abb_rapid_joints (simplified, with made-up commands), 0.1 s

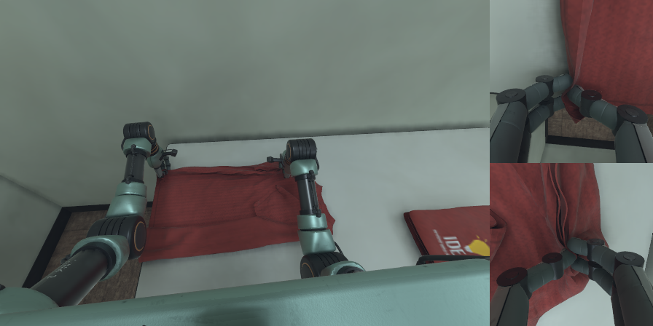R joints 9 -7 101 -8 -88 3, 548 -208 60, 38 -3 -93, 92 -8 38, 0, tips 0 -4 141, 12 4 143, -12 6 144. L joints 32 5 66 4 -96 -2, 594 278 35, 4 0 -100, -100 -1 -4, 0, tips 0 4 140, 12 -7 144, -12 -7 144. Torso joints 718. Base. Head -6 54. Camera 126 -7 710, 58 -6 -81, -10 -100 0
T_ROB_R: MoveAbsJ [9.2,-7.1,100.8,-8.5,-87.5,3.5], v10, fine, tool0;
T_ROB_R: g_MoveTo 0.0;
T_ROB_R: Set_thumb [0.0,-3.8,141.1];
T_ROB_R: Set_index [11.5,4.1,142.9];
T_ROB_R: Set_middle [-11.5,6.1,144.0];
T_ROB_L: MoveAbsJ [32.3,4.9,66.1,4.5,-96.0,-1.7], v10, fine, tool0;
T_ROB_L: g_MoveTo 0.0;
T_ROB_L: Set_thumb [0.0,4.3,140.4];
T_ROB_L: Set_index [11.5,-6.9,144.1];
T_ROB_L: Set_middle [-11.5,-6.8,144.1];
Set_torso [718.4];
Set_base [0.0,0.0,0.0];
Set_head [-5.7,54.4];

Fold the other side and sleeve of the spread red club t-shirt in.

T_ROB_R: Set_thumb [0.0,16.2,129.1];
T_ROB_R: Set_index [11.5,-10.5,135.2];
T_ROB_R: Set_middle [-11.5,-11.3,134.7];
T_ROB_L: MoveAbsJ [32.3,4.9,66.0,4.5,-96.0,-1.7], v10, fine, tool0;
T_ROB_L: Set_thumb [0.0,-13.1,129.8];
T_ROB_L: Set_index [11.5,10.3,135.7];
T_ROB_L: Set_middle [-11.5,10.9,135.0];
